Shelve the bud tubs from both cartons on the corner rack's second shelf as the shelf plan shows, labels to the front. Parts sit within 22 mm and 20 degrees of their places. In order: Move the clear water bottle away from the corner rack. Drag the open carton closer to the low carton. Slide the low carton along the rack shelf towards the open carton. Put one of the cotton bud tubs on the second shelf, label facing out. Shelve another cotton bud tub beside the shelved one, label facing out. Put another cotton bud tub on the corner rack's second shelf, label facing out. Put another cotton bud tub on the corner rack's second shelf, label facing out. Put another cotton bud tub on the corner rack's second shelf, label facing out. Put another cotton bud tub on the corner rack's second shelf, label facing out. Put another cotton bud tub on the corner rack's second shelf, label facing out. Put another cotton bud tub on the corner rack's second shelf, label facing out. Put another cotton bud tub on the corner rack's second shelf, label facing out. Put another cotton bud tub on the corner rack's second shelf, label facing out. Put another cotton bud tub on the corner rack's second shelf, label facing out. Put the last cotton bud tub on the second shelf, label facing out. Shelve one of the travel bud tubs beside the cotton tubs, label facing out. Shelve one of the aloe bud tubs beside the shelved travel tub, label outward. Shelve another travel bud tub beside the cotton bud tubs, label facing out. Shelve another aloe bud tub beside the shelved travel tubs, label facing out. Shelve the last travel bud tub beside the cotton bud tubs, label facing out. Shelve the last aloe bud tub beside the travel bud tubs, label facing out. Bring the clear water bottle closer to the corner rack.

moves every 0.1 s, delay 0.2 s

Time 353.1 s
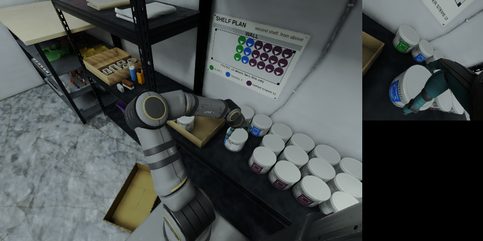C547 R567646373498600496590504543081t513483600i518586605m503583606e481568326 E452547

R513482523502465500500e552478484
R511483518501465500500e546485486
R510487512501464501500e541491489
R509491507501464501500
R508497502501465500500
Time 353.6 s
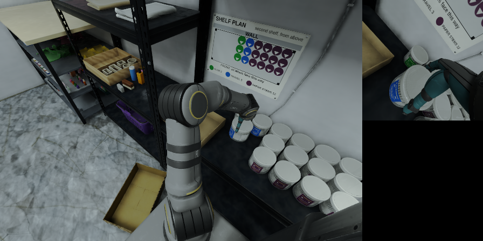C547 R573641383498600497560504580081t513483600i518586605m503583606e503557321 E452547

R508503497502467500500
R513515493502470500500
R521526491503473500500
R528533493502480500500
R532533497502488500500
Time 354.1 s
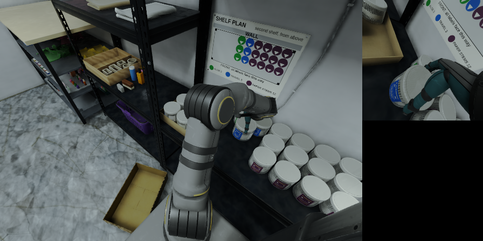C546 R578640381499600498519502598081t513483600i518586605m504583606e518555317 E452547

R528528501
R521523502
R512515502
R506508501500500499500
hold
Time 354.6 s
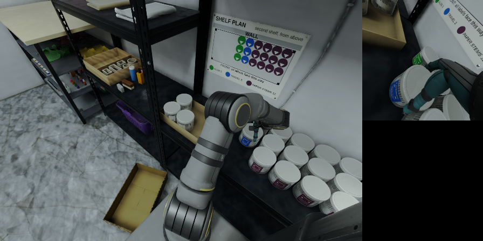C546 R589652381499600500504500600081t513483600i518586605m504583606e530564323 E452547

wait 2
Rt500505501i500493502m500493500
Rt500501500i500498500m500498500
Rt500499500i500501500m500501500
Rt499499499m500502500
Rt499499499i500501500m500502500
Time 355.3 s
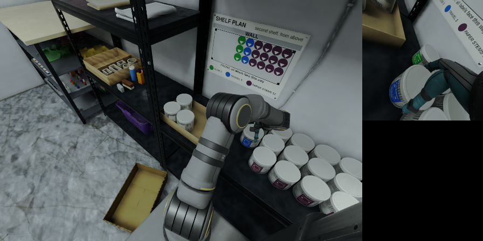C546 R590653381500600499504501600081t514483600i519586605m503583606e532566324 E452547

Rt499499499i499500500m500503500
Rt499495497i499507496m500509498
R500498500t500493495i499513492m500514494
R500489500t498494495i500511493
R498479500t499499498i500504497
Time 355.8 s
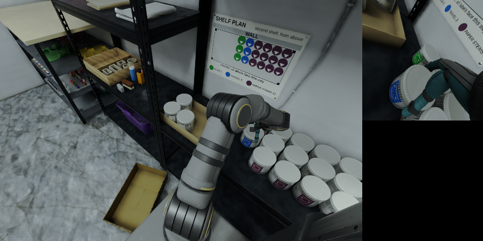C546 R590653381500600499504501600081t513479598i518591603m503588605e532566324 E452547

R492471498i500501499m500504497
R486468496t501501500i500502499m500504497
R481470494t501501501
R479474493t501502502
R484483494
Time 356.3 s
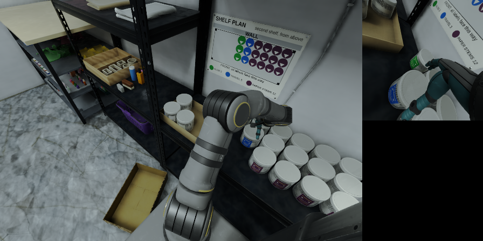C546 R587644380500600500505500600081t512474594i518602597m503601598e529562322 E452547

hold
hold
hold
hold
hold
R500499501
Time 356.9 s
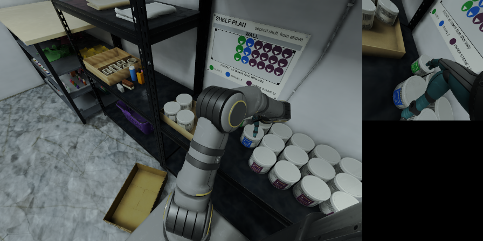C546 R583639378500600500504500600081t513476596i518603596m503602597e524557317 E452547

hold
R499498501
R499499501
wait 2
R485492506499505502500
R470484512497509503500
R456479519496513504500
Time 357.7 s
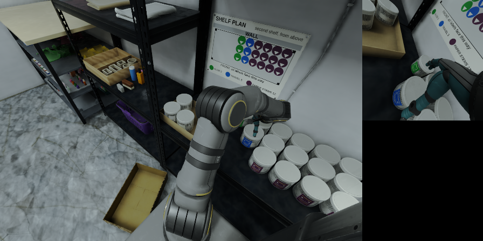C546 R583639378500600500504500600081t513476596i518603596m503602597e524557317 E452547

R450478522496515504500
R448481525497515503500
R447484526498515502500e465493493
R447488527498514501500
R448491527499514500500
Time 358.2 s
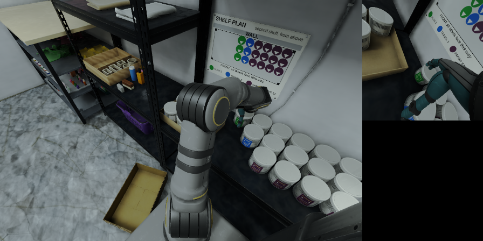C546 R566631386494600496522506597081t513476596i518603596m503602597e514552314 E452547

R448495527499514500500
R448498526499514500500
R448501524499514499500
R447504522499515499500
R445507520499516498500
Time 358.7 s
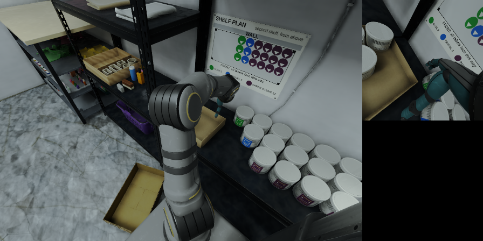C546 R547629395493600495538507592081t513476596i518603596m503602597e500552313 E452547

R443508518500518498500e446525506
R441509514501519497500e442530503
R441510510502519496500e441534498
R442509506503518495500e444536492
R448508503504516495500
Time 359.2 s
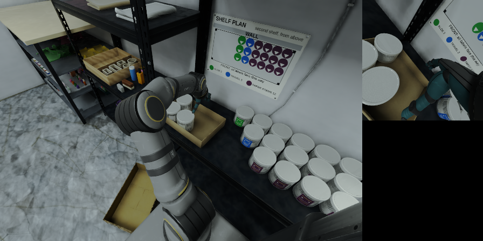C546 R524632403495600495560507580081t513476596i518603596m503602597e481559316 E452547

R463505501503512496500
hold
R492501500
hold
hold
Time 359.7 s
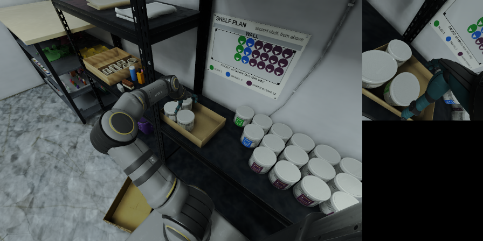C546 R508634404500600499573500568081t513476596i518603596m503602597e464571313 E452547

hold
R501515500500498500500
R501529500500496500500
R501540500500496500500
R500541500
R500535500500498500500
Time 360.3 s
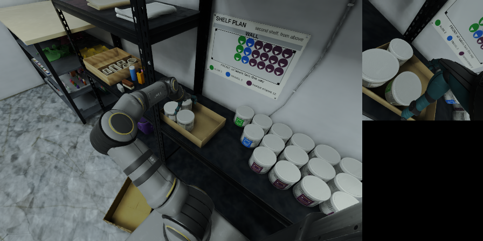C546 R508637404500600499572500569081t513476596i518603596m503602597e464572313 E452547

R500528499t500502501i500495503m500498502
R500518500t500505503i500493504m500496503
R500510500i500493504m500495503
Ri500494503m500495503
Ri500495503m500495503
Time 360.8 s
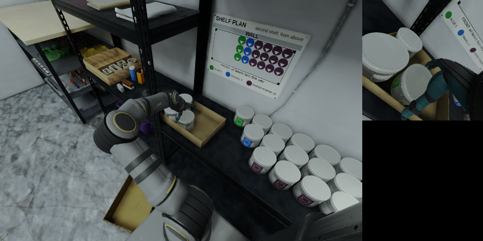C546 R508651404500600499570500571081t513478597i518599599m503601599e464575316 E452547

Rt500502501i500501500m500496503
Rt500502501i500502499m500496503
Rt500503502m500495503
Rt500504502m500494502
Rt500504502m500494501
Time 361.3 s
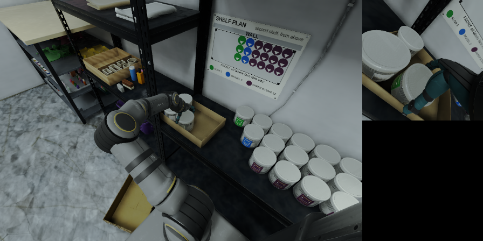C546 R508652404500600500570500571081t513483600i518596601m503594603e464576316 E452547

Rt500505503m500499500
Rt500503501i500498501
Rt500508502i500494502m500497500
Rt500514503i500490503m500493501
R500500500t500514503i499490503m500492501
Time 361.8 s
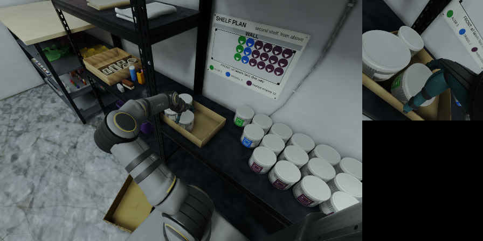C546 R508652404500600499570500571081t513485602i518596600m503591605e464576316 E452547

Rm500492502
Rm501492501
Ri500494502
R500501499
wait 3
R500495500
R500488500
R500476500
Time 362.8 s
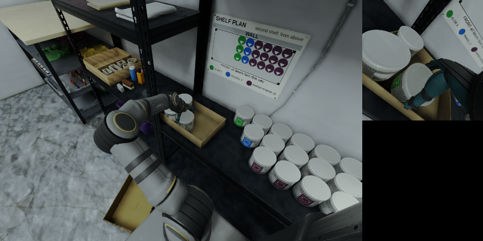C546 R508652404500600500570500571081t513490603i518591602m503589605e463576316 E452547

R501465501
R501453501
R501445501
R500445500e503486488
R501453500
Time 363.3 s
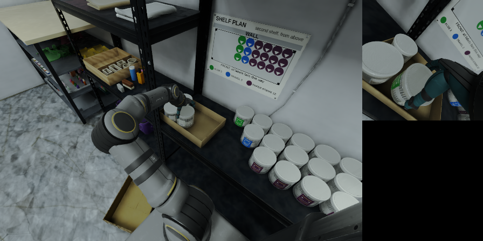C546 R508641404500600500570500571081t513490603i518591602m503589605e464572314 E452547

R500469500
R500483500
hold
hold
hold
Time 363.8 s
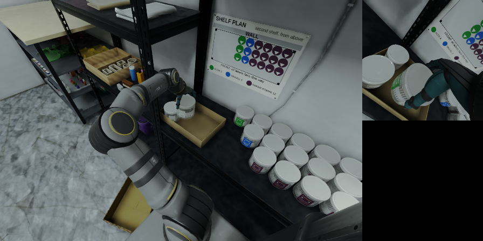C546 R508626404500600500570500571081t513490603i518591602m503589605e466568310 E452547

R500500500
R508500504500496500500t499511502m500491501
R523500510499489501500
R538499513499483501500
R547499512499479501500
R550497506500478501500
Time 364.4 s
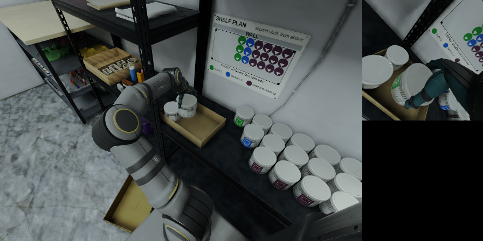C546 R511626406500600499566501575081t513491603i518592602m503590605e468567311 E452547

R549496499501479501500
R548495491501480501500t498509502m501489502
R546495485501481501500
R544496480501481500500
R543497476500481500500
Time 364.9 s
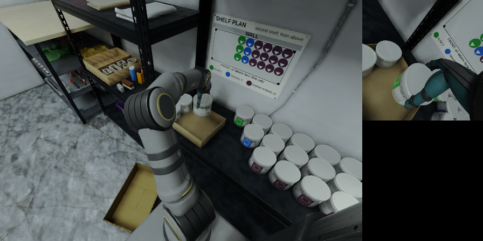C546 R530625406498600498542502591081t513490603i518592602m503590605e487557315 E452547

R541499474500481499500
R540501473499481499500
R538505473498481499500
R537508474498480499500
R535513475498478499500
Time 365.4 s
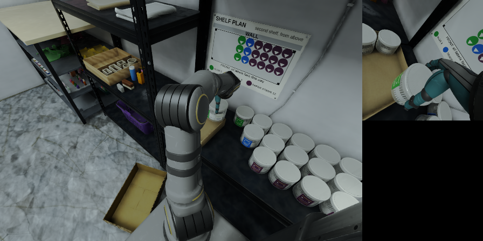C546 R547625397499600498518502598081t513489603i518592602m503590606e504550311 E452547

R534517477499477499500
R530524481500475499500
R525531486501474500500
R521538495502474501500e528524528
R520543507503478502500
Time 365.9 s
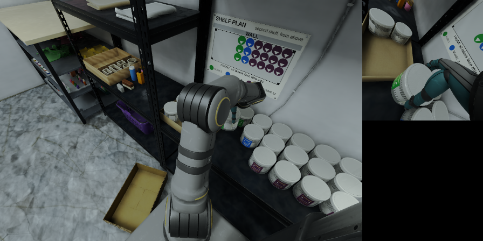C546 R559630388501600496491504600081t513489603i518592602m503590606e514552313 E452547

R520543516503483502500
R520539522
R518531520
R514524516
R508516510
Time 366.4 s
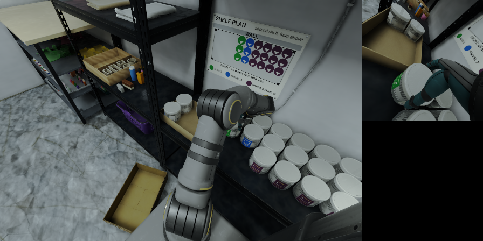C547 R567649393499600499463501593081t513489603i518592602m503590606e524565326 E452547

R504509505
hold
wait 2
R500501500t499507501i499495502m501492501
R500500500t500502501i500498501m500497501
Rt500499500i500501500m500501500
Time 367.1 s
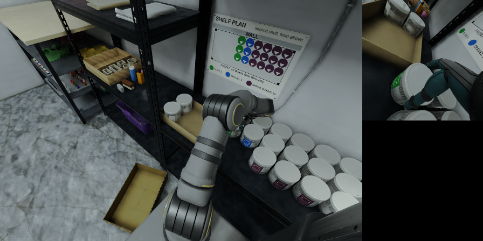C547 R570654397500600500463500593081t513487602i518593602m503590606e528572331 E452547

Rt500499500i500501499m500501499
Rt499500500i500502498m500502498
Rt499500500i500502498m500502498
Rt499497498i500506496m500506496
R500498500t501490494i499510494m500510494
R499490500t499491494m500507496
R499480499t500497497i499503498m500501499
R495471495t499499499i500502499m500501499
R491468490t500498499i500502499m500503498
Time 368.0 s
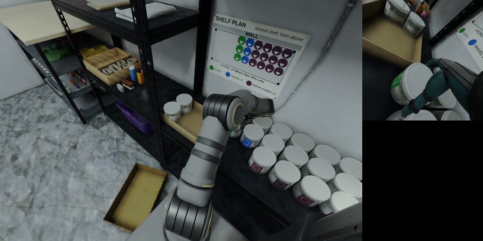C547 R571654396500600499463501593081t513478598i518603595m503600599e528572330 E452547

R487470487i500501500
R485474486i500498501
R489483489i500497502
hold
hold
